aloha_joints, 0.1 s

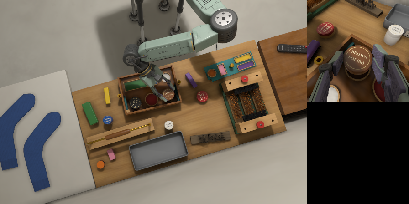R joints -15 111 95 120 114 111 -128, 693 -200 885, 69 39 -61, 49 -87 0, 53. Torso joints 571. Base. Camera 817 -311 1923, -10 4 -99, 34 94 0
[-0.269, 1.932, 1.655, 2.093, 1.983, 1.931, -2.241, 0.44, 0.571, 0.000, 0.000, 0.000]

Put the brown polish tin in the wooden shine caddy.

[-0.255, 1.896, 1.711, 2.105, 2.026, 1.917, -2.280, 0.38, 0.571, 0.000, 0.000, 0.000]
